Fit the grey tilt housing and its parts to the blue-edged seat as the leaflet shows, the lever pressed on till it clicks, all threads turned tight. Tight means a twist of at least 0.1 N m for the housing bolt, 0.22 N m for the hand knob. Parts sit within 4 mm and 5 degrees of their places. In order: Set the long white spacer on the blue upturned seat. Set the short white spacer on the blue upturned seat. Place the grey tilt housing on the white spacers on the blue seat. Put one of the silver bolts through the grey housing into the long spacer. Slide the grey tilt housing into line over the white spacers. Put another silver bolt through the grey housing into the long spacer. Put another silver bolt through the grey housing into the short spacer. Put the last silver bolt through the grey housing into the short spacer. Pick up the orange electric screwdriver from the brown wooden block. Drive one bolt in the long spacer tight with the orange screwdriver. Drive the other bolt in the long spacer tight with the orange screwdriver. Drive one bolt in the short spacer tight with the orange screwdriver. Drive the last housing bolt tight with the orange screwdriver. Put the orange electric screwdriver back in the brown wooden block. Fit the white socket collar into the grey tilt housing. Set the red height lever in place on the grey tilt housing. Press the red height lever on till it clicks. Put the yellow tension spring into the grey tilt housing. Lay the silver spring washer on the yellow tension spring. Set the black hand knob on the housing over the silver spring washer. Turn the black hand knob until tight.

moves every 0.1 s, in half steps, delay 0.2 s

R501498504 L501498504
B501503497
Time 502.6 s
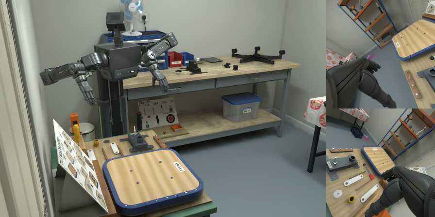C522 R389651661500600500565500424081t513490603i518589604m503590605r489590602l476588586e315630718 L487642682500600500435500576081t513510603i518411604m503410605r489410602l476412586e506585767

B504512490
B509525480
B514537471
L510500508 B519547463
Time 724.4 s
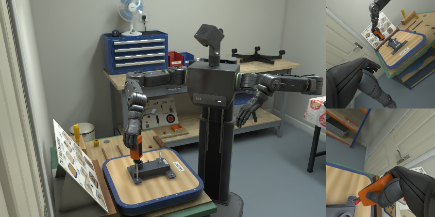C522 R463662543495600499486498401032t528514603i516561606m503556605r489551601l477555591e457618641 L587644562500600500593500537081t513510603i518411604m503410605r489410602l476412586e674614602

hold
hold
hold
hold
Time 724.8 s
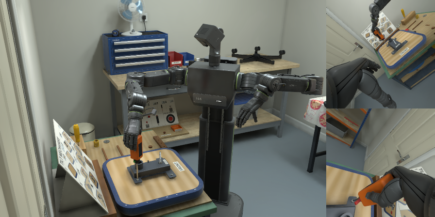C522 R464662543495600498486498401032t528514603i516560606m503556605r489551601l477555591e457618641 L587644562500600500593500537081t513510603i518411604m503410605r489410602l476412586e674614602

hold
Rt494554467i501465484m501487494r501493497
R499512502
hold
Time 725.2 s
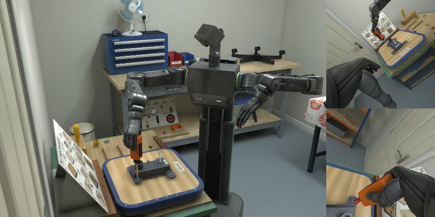C522 R463662543495600499486498401032t528514603i516560606m503556605r489551601l477555591e457618641 L587644562500600500593500537081t513510603i518411604m503410605r489410602l476412586e674614602

R499512502
hold
R499512504
hold
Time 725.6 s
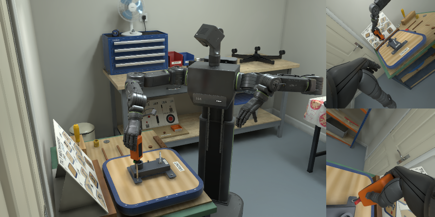C522 R463662543495600499486498401031t528515603i515560606m503556605r489551601l477555591e457618641 L587644562500600500593500537081t513510603i518411604m503410605r489410602l476412586e674614602

hold
R499512502
hold
R499512502
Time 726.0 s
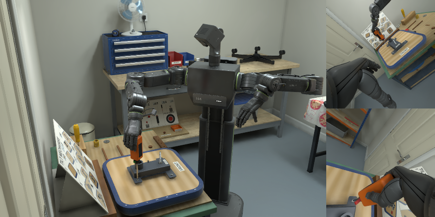C522 R464662543495600499486498401031t528515603i515560606m503556605r489551601l477555591e457618641 L587644562500600500593500537081t513510603i518411604m503410605r489410602l476412586e674614602

hold
hold
hold
hold
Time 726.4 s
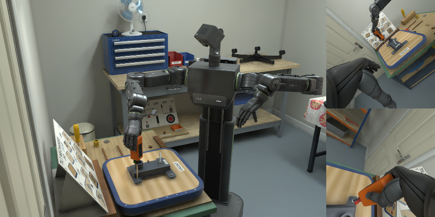C522 R464663543495600499486498401031t528515603i515560606m503556605r489551601l477555591e457618641 L587644562500600500593500537081t513510603i518411604m503410605r489410602l476412586e674614602

R499512504
hold
hold
R497512503
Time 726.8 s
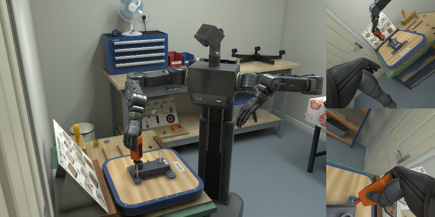C522 R464663543495600499486498401031t528515603i515560606m503556605r489551601l477555591e457618641 L587644562500600500593500537081t513510603i518411604m503410605r489410602l476412586e674614602

hold
hold
R499512502
hold
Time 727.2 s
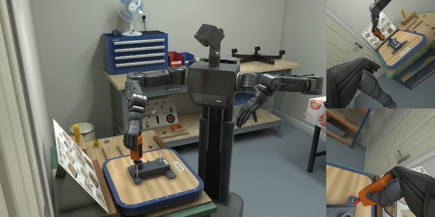C522 R463663543495600499486498401031t528515603i515560606m503556605r489551601l477555591e457618641 L587644562500600500593500537081t513510603i518411604m503410605r489410602l476412586e674614602

hold
R499512504
hold
hold
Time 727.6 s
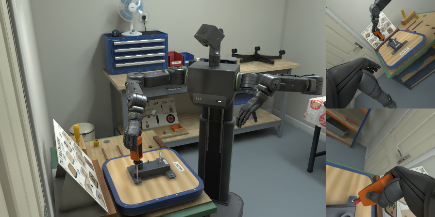C522 R463663543495600499486498401031t528515603i515560606m503556605r489551601l477555591e457619641 L587644562500600500593500537081t513510603i518411604m503410605r489410602l476412586e674614602

R499512502500500502500
hold
hold
hold
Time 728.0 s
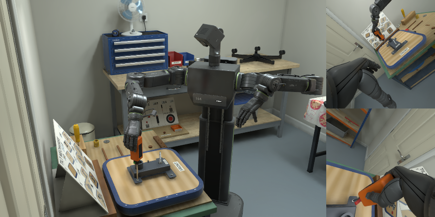C522 R464663543495600498486498401032t527514603i515560606m503557605r489552601l477555591e457619641 L587644562500600500593500537081t513510603i518411604m503410605r489410602l476412586e674614602

R495512503
Rt502556466i500468485r502489496
Ri499470487
Rt512558465i499471487
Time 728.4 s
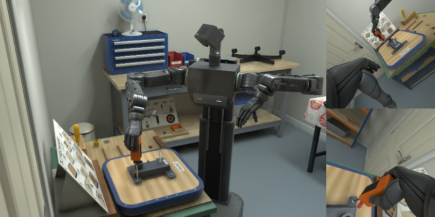C522 R464663543495600498488498401036t511511603i518558605m504560605r488559603l477555591e457619641 L587644562500600500593500537081t513510603i518411604m503410605r489410602l476412586e674614602

R495508503t513558465r502486495
R495502503
R497498503502502500500t514558464
R497496503500498500500
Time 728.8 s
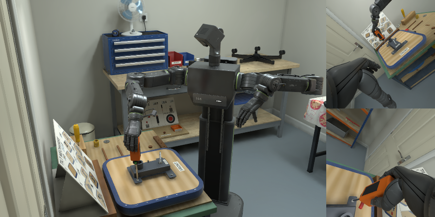C522 R464663543495600498487498401036t512511603i518558605m505560605r489560602l477555591e457619641 L587644562500600500593500537081t513510603i518411604m503410605r489410602l476412586e674614602

R497494505500494500500
R497492505500490500500r501488495
R499490504500488500500
R499490504500484500500
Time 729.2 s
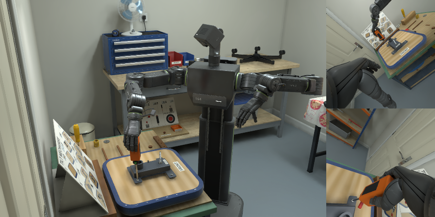C522 R463663543495600499492498400036t516511604i518558605m505559605r489559602l477555591e456619642 L587644561500600500593500537081t513510603i518411604m503410605r489410602l476412586e674614602

R501488504498484500500
R501486504498484500500i499469486m499484494
R501486504498486500500
R503484503500488500500
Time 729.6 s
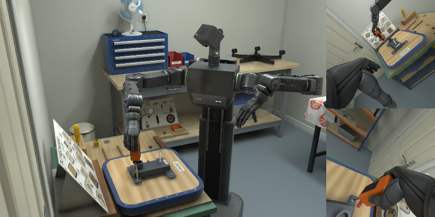C522 R463663543496600498503498400035t520511603i518559606m504559605r489557601l477555591e456620642 L586644561500600500593499537081t513510603i518411604m503410605r489410602l476412586e674614602

R503480503500490500500
R503478503
R503474503
Rt500556467i500467484m501484493r501495499
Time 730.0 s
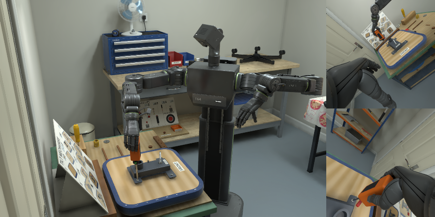C522 R463663543496600498511498401034t522512603i517559606m503558605r489556601l477555591e456621642 L586644561500600500593499537081t513510603i518411604m503410605r489410602l476412586e674614602

hold
R503476505
hold
hold
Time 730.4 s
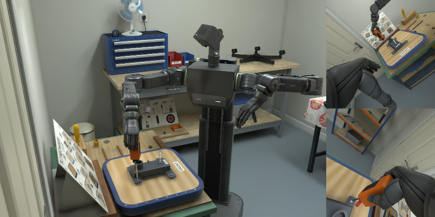C522 R463659543496600497511497401034t522512603i517560606m503558605r490556601l477555591e456619642 L587643562500600500593500537081t513510603i518411604m503410605r489410602l476412586e674614602

hold
hold
hold
hold
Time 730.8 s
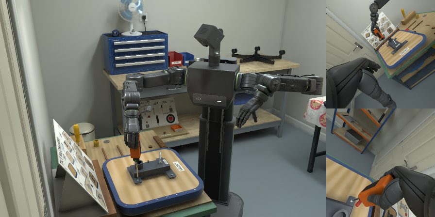C522 R463660543496600498510498401034t522512603i517560606m502557605r490556601l477555591e456620642 L586644561500600500593499537081t513510603i518411604m503410605r489410602l476412586e674614602

hold
hold
R499488504
R499478504
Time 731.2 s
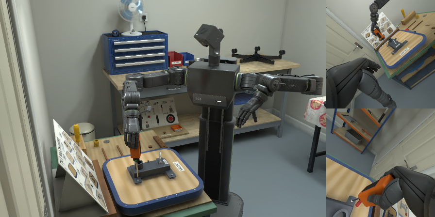C522 R463660543496600498510498401034t522512603i517560606m502557605r490556601l477555591e456620642 L587644562500600500593500537081t513510603i518411604m503410605r489410602l476412586e674614602

R497454513500502502500e499472506
R495436522500506502500
R489414538500510502500
R482404552499514502500
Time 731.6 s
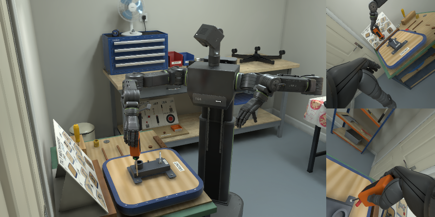C522 R463655544495600498509498400034t522512603i517560606m502557605r490556601l477555591e456617643 L587644561500600500593500537081t513510603i518411604m503410605r489410602l476412586e674614602

R475414568500518502500
R471438577500520502500
R470482581500522502500
R470522581500522502500
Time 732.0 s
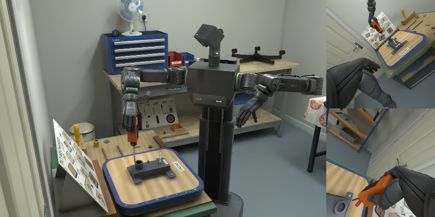C522 R460642553494600498500498400034t522512603i517560606m502557605r490555601l477555591e451610651 L587644561500600500593500537081t513510603i518411604m503410605r489410602l476412586e674614602

R472556573500520502500e465514568
R478570561500516502500e472522554
R484564545502512500500t499556467r500495499e482520535
R493548529502508500500
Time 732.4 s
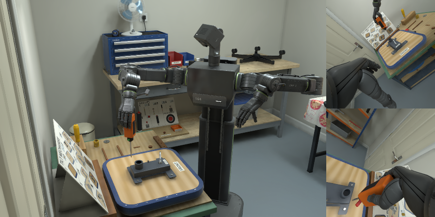C522 R455648565492600499489498401034t522512603i517560606m502557605r490555601l477555591e445612663 L587644562500600500593500537081t513510603i518411604m503410605r489410602l476412586e674614602

R496526515
R500510508
R501500504r501494498
hold
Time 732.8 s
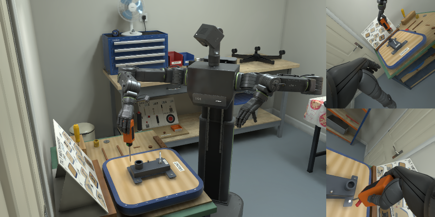C522 R454655568492600500485498401034t521512603i517560606m502558605r489556601l477555591e444614666 L587644561500600500593500537081t513510603i518411604m503410605r489410602l476412586e674614602

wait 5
R502498501
R502504500
R501512498
R500520500
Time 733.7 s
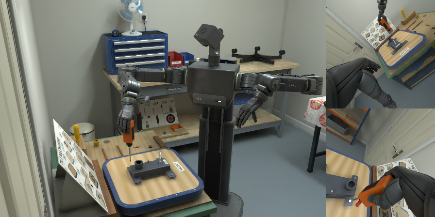C522 R454655568492600500485499401034t521512603i517560606m502558605r489555601l477555591e444614665 L587644562500600500593500537081t513510603i518411604m503410605r489410602l476412586e674614602

R500524502
R501526504
R501522504
R500516502
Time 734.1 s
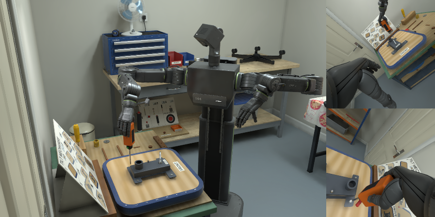C522 R454659568492600500485499401034t521512603i517560606m502558605r489555601l477555591e444616665 L587644561500600500593500537081t513510603i518411604m503410605r489410602l476412586e674614602

R500514502
R500514502
R501512504
R501512504
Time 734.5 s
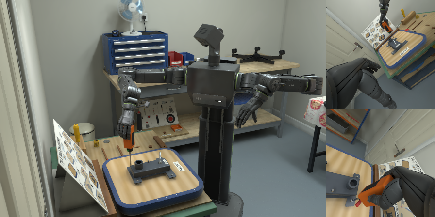C522 R454662568492600500485498401034t521512603i517559606m502557605r489555601l477555591e444617665 L587644562500600500593500537081t513510603i518411604m503410605r489410602l476412586e674614602

hold
R498512500
hold
hold
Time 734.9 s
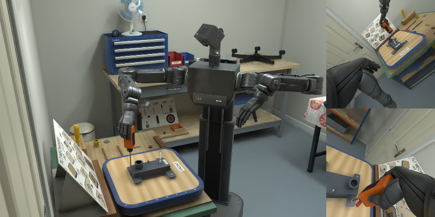C522 R454662568492600499485498401034t521512603i517559606m502557605r489555601l477555591e444618665 L587644562500600500593500537081t513510603i518411604m503410605r489410602l476412586e674614602

R497512503
hold
hold
hold
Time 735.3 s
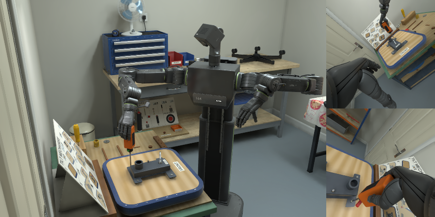C522 R454662568492600499485498401034t521512603i517559606m502557605r489555601l477555591e444618665 L587644562500600500593500537081t513510603i518411604m503410605r489410602l476412586e674614602

R499512502
hold
hold
hold
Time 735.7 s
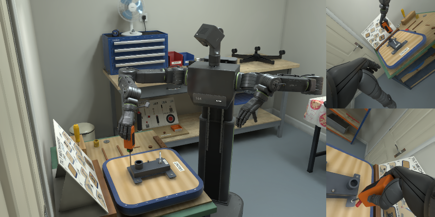C522 R454662568492600499485498401034t521512603i517559606m502557605r489555601l477555591e444618665 L587644562500600500593500537081t513510603i518411604m503410605r489410602l476412586e674614602

R497512505
hold
hold
R499512502
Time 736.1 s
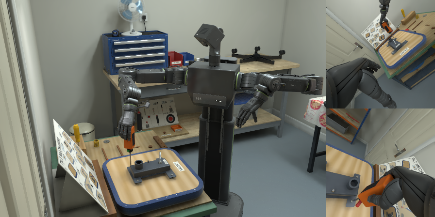C522 R454662568492600499485498401034t521512603i517559606m502557605r489555601l477555591e444618665 L587644562500600500593500537081t513510603i518411604m503410605r489410602l476412586e674614602

hold
hold
hold
hold
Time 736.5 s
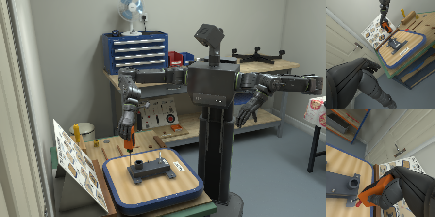C522 R454663568492600499485498401034t521512603i517559606m502557605r489555601l477555591e444618665 L587644562500600500593500537081t513510603i518411604m503410605r489410602l476412586e674614602

R497512503
hold
hold
hold
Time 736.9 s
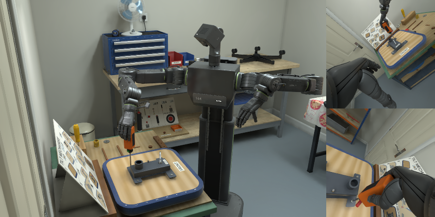C522 R454663568492600499485498401034t521512603i517559606m502557605r489555601l477555591e444618665 L587644562500600500593500537081t513510603i518411604m503410605r489410602l476412586e674614602

hold
hold
hold
R499512504
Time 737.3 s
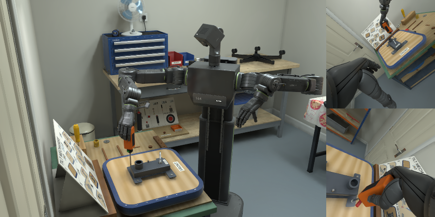C522 R454663568492600500485498401034t521512603i517559606m502557605r489555601l477555591e444618665 L587644562500600500593500537081t513510603i518411604m503410605r489410602l476412586e674614602

hold
hold
hold
hold
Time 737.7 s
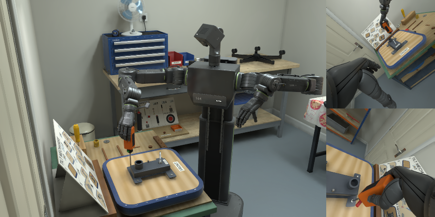C522 R454663568492600499485498401034t521512603i517559606m502557605r489555601l477555591e444618665 L587644562500600500593500537081t513510603i518411604m503410605r489410602l476412586e674614602

hold
R499510502
hold
hold
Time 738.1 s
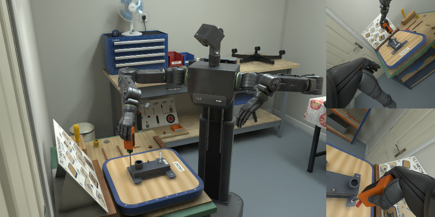C522 R454663568492600499486498401035t519512603i517559606m502558605r489557601l477555591e444618665 L587644562500600500593500537081t513510603i518411604m503410605r489410602l476412586e674614602

hold
hold
R495510503t513557466i498470486r502489497
Rt518558466
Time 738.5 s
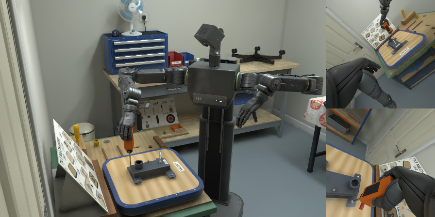C522 R455663568492600499487498401035t505511603i519557605m504561605r489562602l477555591e444618665 L587644562500600500593500537081t513510603i518411604m503410605r489410602l476412586e674614602

Rt520558465
R495510503
Rt521558464
hold
hold
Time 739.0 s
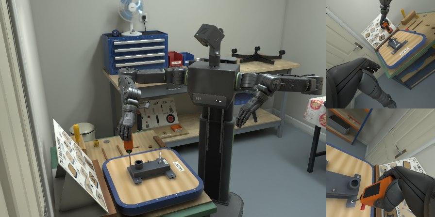C522 R454663568492600498487498401035t505511603i519556605m504561605r490563602l477555591e444618665 L587644562500600500593500537081t513510603i518411604m503410605r489410602l476412586e674614602

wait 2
R497504505
R497498505r500488497
R497494505502502500500
R497494505502496501500
R499492504500482502500
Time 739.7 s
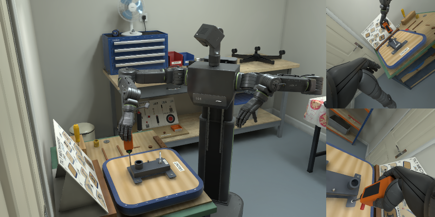C522 R454663568493600499488498401035t506511603i519557605m504561606r489563602l477555591e444618665 L587644561500600500593500537081t513510603i518411604m503410605r489410602l476412586e674614602

R501490504500468502500
R501490506500460500500i498470485
R503488505500460500500
R503488505500464500500e501496498
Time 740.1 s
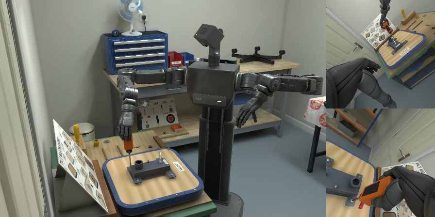C522 R454663568492600498504499400036t513511604i519558605m504560605r489560602l477555591e443619666 L586644561500600500593499537081t513510603i518411604m503410605r489410602l476412586e674614602

R505486505498468500500e501500496
R505484505498472500500t509558464m500484493r501491497e502500491
R505482503498476500500e502500493
R505478503500484502500
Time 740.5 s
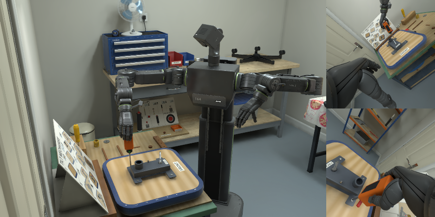C522 R454663568493600497525499403035t520512603i516559605m502558605r489557601l477555591e443620667 L586644561500600500593499537081t513510603i518411604m503410605r489410602l476412586e674614602

R505476503t505557465m502487494
R505474503t499556466i502466484m503485493r501494499
hold
hold
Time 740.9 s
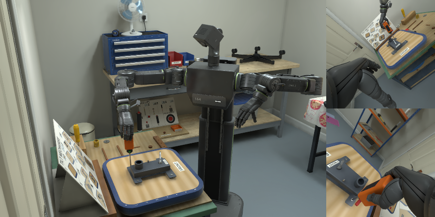C522 R454663568493600497533499406033t524513603i515560605m502558605r489555601l477555591e443620666 L586644561501600500593499537081t513510603i518411604m503410605r489410602l476412586e674614602

R506486507
hold
hold
hold
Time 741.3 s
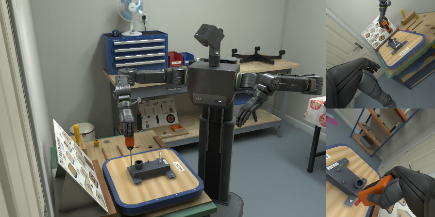C522 R455660569493600496532499405033t523513603i515560606m503557605r489555601l477555591e443619666 L587643562500600500593500537081t513510603i518411604m503410605r489410602l476412586e674614602

hold
hold
hold
hold
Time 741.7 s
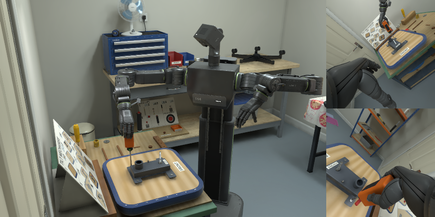C522 R454660568493600497532499405033t523513603i515560606m503557605r489555601l477555591e443619666 L586644562500600500593500537081t513510603i518411604m503410605r489410602l476412586e674614602

R500488502
R500476502
R501450504
R499430506
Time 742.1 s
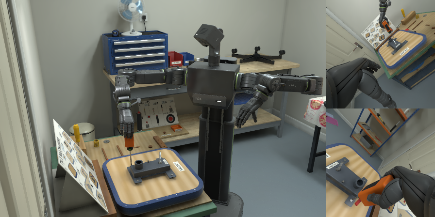C522 R454659568493600497532499405033t523513603i515560606m503557605r489555601l477555591e443619666 L586644561500600500593500537081t513510603i518411604m503410605r489410602l476412586e674614602

R489418515500504500500
R476420526500510500500
R450440547500520500500r501494498
R430464566500528500500
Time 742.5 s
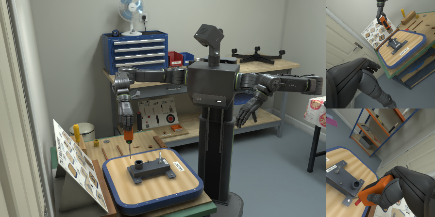C522 R453648570493600497530499405033t523513603i515560606m503557605r489555601l477555591e443615667 L587644561500600500593500537081t513510603i518411604m503410605r489410602l476412586e674614602

R411486583500534500500e481500585
R403498593500538500500e483506591
R398504597500538500500e487510590
R398506597500540500500e491516589
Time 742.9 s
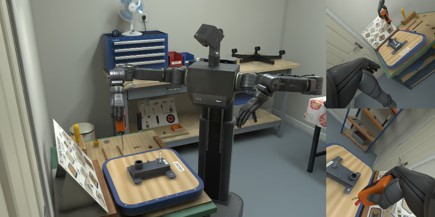C522 R440644582492600498513499401033t523513603i515560606m503557605r489554601l477555591e441615679 L586644562500600500593500537081t513510603i518411604m503410605r489410602l476412586e674614602

R397508595500540500500e495518583
R399508594500540502500e499512572
R397506595500540502500
R400504596500540502500
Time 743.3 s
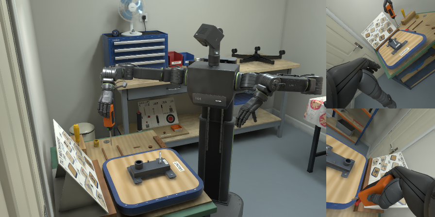C522 R423646597492600499491498400033t524513603i515560606m503557605r489554601l477555591e440617693 L586644562500600500593500537081t513510603i518411604m503410605r489410602l476412586e674614602

R397504595500542500500
R397504595502544500500
R397502595502546500500
R397500593500546502500
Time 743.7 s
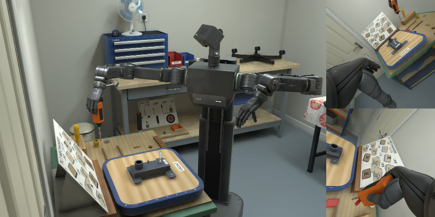C522 R406647613492600501468498405033t524513603i515560606m503557605r489554601l477555591e441620703 L586644562500600500593500537081t513510603i518411604m503410605r489410602l476412586e674614602

R397500593500548502500
R397500593500548502500
R399498592502548501500
R400500590502548501500
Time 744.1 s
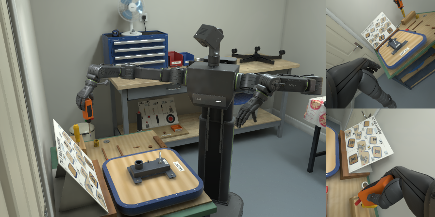C522 R389648628493600503444499417033t524513603i515560606m503557605r489554601l477555591e442622709 L586644562500600500593500537081t513510603i518411604m503410605r489410602l476412586e674614602

R405504585502546501500
R412514577500544502500
R432532560500534502500
R453548542500524502500
